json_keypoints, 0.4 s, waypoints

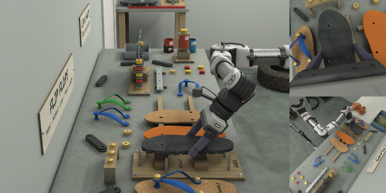R 758 280 77, 58 -5 -81, -9 -100 0, 96. Camera 975 1447 711, -6 -92 -38, -100 7 0
{"arm": {"points": [688.1, 285.7, 173.9, 763.3, 337.6, 76.8, 753.1, 221.8, 76.5]}}

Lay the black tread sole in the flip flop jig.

{"arm": {"points": [688.5, 286.7, 145.5, 763.4, 337.8, 48.8, 754.1, 225.3, 48.0]}}
